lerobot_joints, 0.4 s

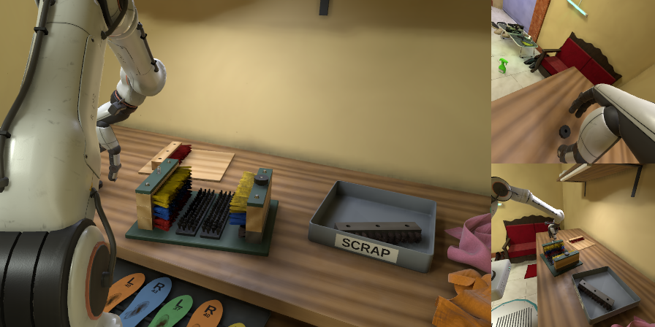R joints -26 35 85 28 68 -119, 560 407 49, 0 4 -100, -20 98 4, 77, tips 21 17 177, 34 116 178, 9 116 178, -14 57 94, -30 55 85. Torso joints 461. Base. Camera -147 -295 461, 86 35 -38, 39 -92 4
{"j1.pos": -26.2, "j2.pos": 34.9, "j3.pos": 85.3, "j4.pos": 27.6, "j5.pos": 67.6, "j6.pos": -118.8, "grip.pos": 57, "thumb_x.pos": 21.4, "thumb_y.pos": 16.8, "thumb_z.pos": 176.6, "index_x.pos": 33.8, "index_y.pos": 115.5, "index_z.pos": 178.2, "middle_x.pos": 9.3, "middle_y.pos": 115.6, "middle_z.pos": 177.8, "ring_x.pos": -13.7, "ring_y.pos": 57.2, "ring_z.pos": 93.7, "little_x.pos": -30.5, "little_y.pos": 55.1, "little_z.pos": 85.0, "t1.pos": 461.0, "forward.pos": 0.0, "left.pos": 0.0, "turn_left.pos": 0.0}

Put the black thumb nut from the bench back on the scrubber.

{"j1.pos": -26.1, "j2.pos": 35.8, "j3.pos": 86.0, "j4.pos": 28.7, "j5.pos": 66.4, "j6.pos": -119.9, "grip.pos": 41, "thumb_x.pos": 21.4, "thumb_y.pos": 28.8, "thumb_z.pos": 176.7, "index_x.pos": 33.8, "index_y.pos": 103.5, "index_z.pos": 178.2, "middle_x.pos": 9.2, "middle_y.pos": 103.6, "middle_z.pos": 177.8, "ring_x.pos": -13.7, "ring_y.pos": 57.3, "ring_z.pos": 93.7, "little_x.pos": -30.3, "little_y.pos": 55.1, "little_z.pos": 85.2, "t1.pos": 461.0, "forward.pos": 0.0, "left.pos": 0.0, "turn_left.pos": 0.0}
